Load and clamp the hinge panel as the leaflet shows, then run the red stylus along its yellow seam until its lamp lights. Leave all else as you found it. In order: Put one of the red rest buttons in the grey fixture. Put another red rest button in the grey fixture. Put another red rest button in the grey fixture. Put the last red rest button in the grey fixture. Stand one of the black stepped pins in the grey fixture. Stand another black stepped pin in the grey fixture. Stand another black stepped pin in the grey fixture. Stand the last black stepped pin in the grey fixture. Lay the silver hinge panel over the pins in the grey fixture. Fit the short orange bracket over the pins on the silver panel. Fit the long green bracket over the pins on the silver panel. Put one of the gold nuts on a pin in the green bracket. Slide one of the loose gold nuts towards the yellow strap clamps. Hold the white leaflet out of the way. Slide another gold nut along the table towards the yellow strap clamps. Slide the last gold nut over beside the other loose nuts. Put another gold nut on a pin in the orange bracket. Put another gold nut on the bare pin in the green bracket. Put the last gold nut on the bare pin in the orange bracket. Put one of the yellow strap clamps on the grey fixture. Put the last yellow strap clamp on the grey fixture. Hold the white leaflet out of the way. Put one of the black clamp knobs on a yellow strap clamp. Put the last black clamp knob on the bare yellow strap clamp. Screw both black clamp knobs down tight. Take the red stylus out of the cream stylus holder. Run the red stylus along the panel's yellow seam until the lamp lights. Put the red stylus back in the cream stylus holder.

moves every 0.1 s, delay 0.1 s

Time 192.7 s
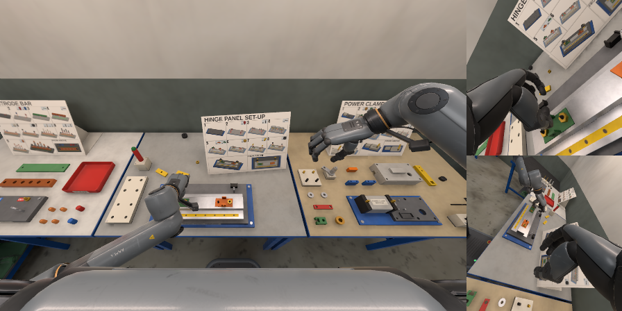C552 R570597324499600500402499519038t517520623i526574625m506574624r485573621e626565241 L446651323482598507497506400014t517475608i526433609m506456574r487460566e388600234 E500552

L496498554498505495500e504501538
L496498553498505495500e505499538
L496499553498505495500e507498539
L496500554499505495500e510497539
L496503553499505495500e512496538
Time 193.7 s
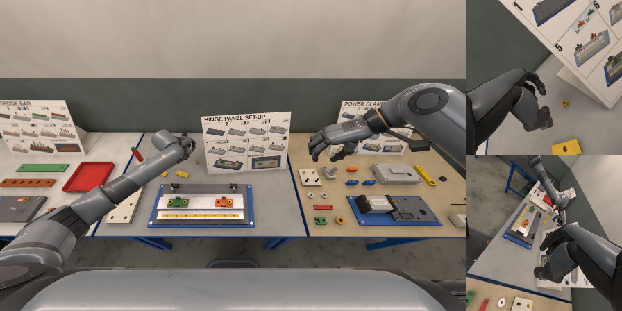C552 R570597323499600500402499519038t517520623i526574625m506574624r485573621e626565240 L444659375499600498480498402013t517474607i526433609m506456575r487460567e399599272 E500552

L500526500
L500514498
hold
hold
hold
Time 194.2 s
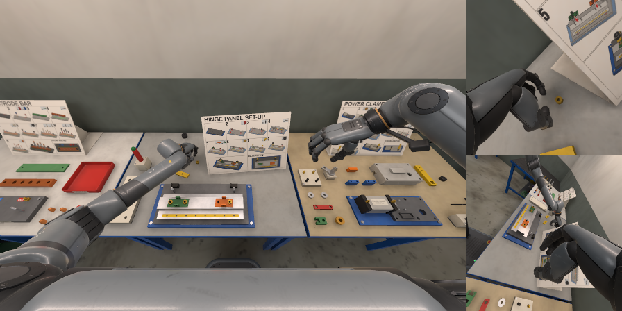C552 R570597324499600500402499519038t517520623i526574625m506574624r485573621e626565241 L443671377500600499480499402013t517474607i526433609m506456575r487460567e403603273 E500552

L506507501500498500500
L512514501500497500500
L512517501500498500500
L508517501500499500500
L504516500500499500500
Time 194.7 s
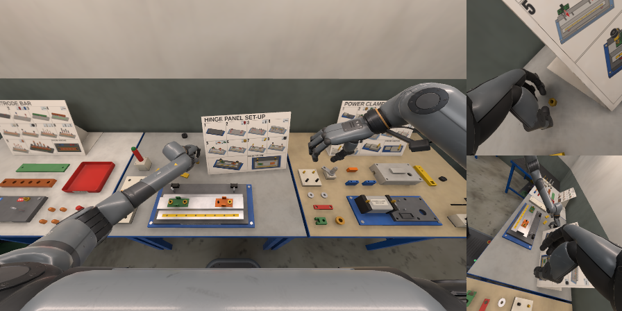C552 R570597324499600500402499519038t517520623i526574625m506574624r485573621e626565241 L447676377500600499483499401013t517474607i526433609m506456575r487460567e408605274 E500552

L501513499
L500508499
hold
hold
Lt500498500i500502500
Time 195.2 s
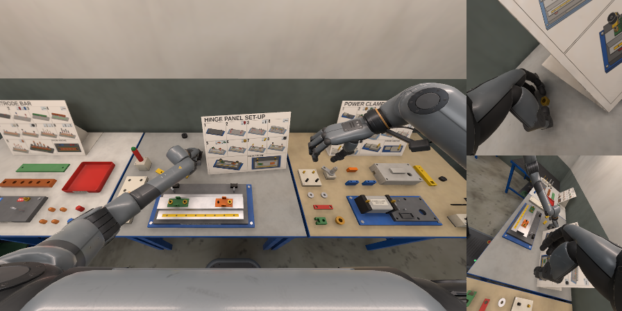C552 R570597324499600500402499519038t517520623i526574625m506574624r485573621e626565241 L448681377500600499484499401013t517474607i526433609m506456575r487460567e411607274 E500552

Lt500496500i500505500
hold
Lt500497500i500504500
Li500504500
Lt500498501i500504501
Lt500500501i500499501
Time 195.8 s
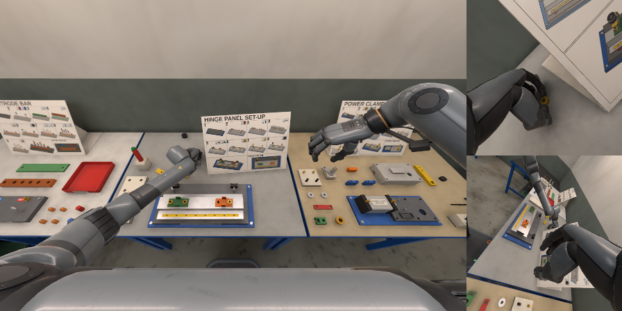C552 R570597324499600500402499519038t517520623i526574625m506574624r485573621e626565241 L448681377500600499484499401006t518470607i525439608m506456575r487460567e411607274 E500552

Lt500500499i500500499m500500499
Lt500498498i500502498m500500497r500500497
Lt500499499
L499500500t500498500i500504500m500500497r500500497
Li500503500m500500497r500500497
